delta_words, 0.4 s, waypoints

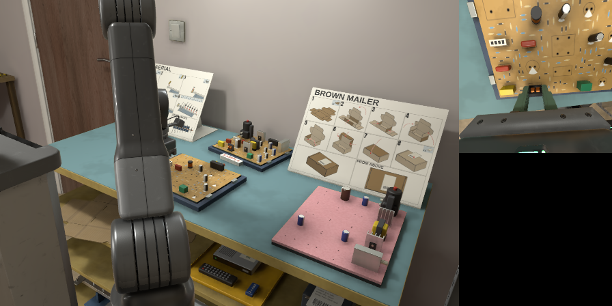R -198 520 998, 0 100 0, 81 0 -59, 25. Base. Camera 568, 1 41 91, 100 -3 0

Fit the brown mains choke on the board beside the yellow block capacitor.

R right 1 up 6 close 6
